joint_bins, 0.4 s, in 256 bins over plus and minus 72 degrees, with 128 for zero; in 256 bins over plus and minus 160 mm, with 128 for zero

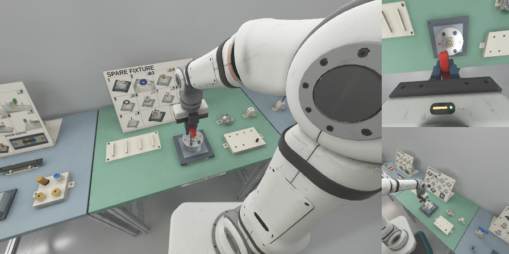R joints -24 0 126 0 55 8, 387 149 1023, -1 0 -100, 28 -96 0, 17. Torso joints 462. Camera 1 150 1489, 65 0 -76, 0 -100 0

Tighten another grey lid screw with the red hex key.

128 128 129 129 127 36 1 128
